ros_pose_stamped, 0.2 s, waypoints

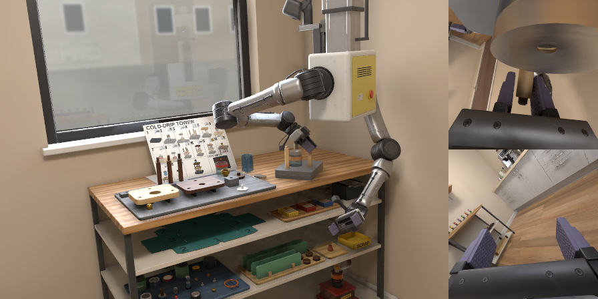R -98 238 681, -7 100 5, 85 8 -52, 94. L 153 6 927, -69 -14 -71, 20 -98 0, 27. Base. Camera -733 1728 1344, 62 -76 -21, -78 -62 -6
right_pose: {position: {x: -0.0975, y: 0.2378, z: 0.6815}, orientation: {x: -0.590, y: -0.357, z: -0.332, w: 0.643}}
right_gripper: {position: 0.0940}
left_pose: {position: {x: 0.1531, y: 0.0060, z: 0.9266}, orientation: {x: 0.920, y: 0.093, z: -0.379, w: 0.038}}
left_gripper: {position: 0.0265}
base: {forward: 0.0000, left: 0.0000, turn_left: 0.000}

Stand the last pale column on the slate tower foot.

right_pose: {position: {x: -0.0975, y: 0.2378, z: 0.6816}, orientation: {x: -0.590, y: -0.357, z: -0.332, w: 0.643}}
left_pose: {position: {x: 0.1533, y: 0.0061, z: 0.9267}, orientation: {x: 0.920, y: 0.094, z: -0.379, w: 0.038}}
left_gripper: {position: 0.0306}
base: {forward: -0.0002, left: 0.0001, turn_left: 0.000}
